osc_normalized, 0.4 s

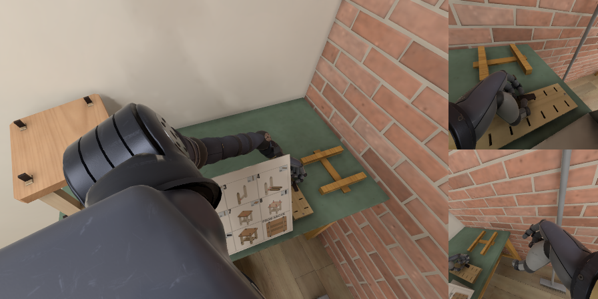R 476 -212 295, 16 74 -65, 98 -22 0, 37, tips 15 11 124, 15 82 126, 6 44 74, -10 41 66, -21 39 60. L 513 236 21, -20 -64 -74, -95 31 0, 4, tips 18 -33 106, 19 -59 108, 6 -44 67, -10 -42 59, -21 -41 54. Base. Head 58 54. Camera 88 62 762, 31 50 -81, 85 -52 0

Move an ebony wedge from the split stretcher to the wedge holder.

[0.000, 0.000, 0.000, 0.000, 0.000, 0.000, 0.23, 0.000, 0.000, 0.000, 0.000, 0.000, 0.000, 0.000, 0.000, 0.000, 0.000, 0.000, 0.000, 0.000, 0.000, 0.000, 0.016, 0.111, 0.008, 0.000, 0.000, 0.000, 1.00, 0.000, 0.000, 0.000, 0.000, 0.000, 0.000, 0.000, 0.000, 0.000, 0.000, 0.000, 0.000, 0.000, 0.000, 0.000, 0.000, 0.000, 0.000, 0.000, 0.000]
